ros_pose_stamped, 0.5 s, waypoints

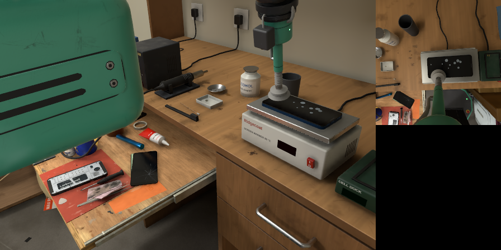R 544 106 250, 23 5 -97, 1 -100 -5, 40. Camera 50 -249 527, 50 70 -50, 79 -61 -7
pose: {position: {x: 0.5445, y: 0.1063, z: 0.2499}, orientation: {x: -0.993, y: -0.003, z: -0.115, w: 0.027}}
gripper: {position: 0.0400}

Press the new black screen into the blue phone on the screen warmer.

pose: {position: {x: 0.5192, y: 0.1004, z: 0.2826}, orientation: {x: -0.971, y: -0.004, z: -0.233, w: 0.053}}
